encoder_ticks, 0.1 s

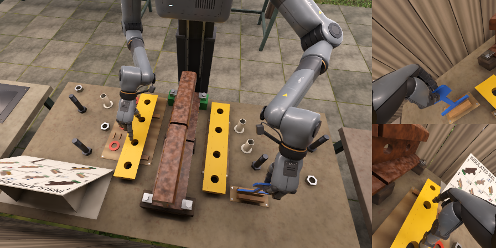R joints -14 18 -26 114 -13 -62 38, 467 -201 82, 4 0 -100, 99 -12 4, 66, tips 17 -10 123, 29 101 125, 6 44 75, -13 41 67. L joints 33 57 -40 92 42 -55 39, 667 316 200, 1 0 -100, -100 1 -1, 1, tips 17 -37 123, 24 -55 125, 6 -55 124, -13 -40 59. Torso joints 772. Base. Camera 840 87 795, -51 -8 -86, -15 99 0
1889,2255,1755,3350,1902,1348,2486,66,17,-10,123,29,101,125,6,44,75,-13,41,67,2421,2698,1587,3095,2525,1423,2492,1,17,-37,123,24,-55,125,6,-55,124,-13,-40,59,772,0,0,2048

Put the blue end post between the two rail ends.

1889,2255,1755,3350,1902,1348,2486,66,17,-10,123,29,102,125,6,44,75,-13,41,67,2422,2698,1587,3096,2524,1422,2493,0,19,-53,117,23,-47,121,6,-48,120,-13,-41,57,772,0,0,2048
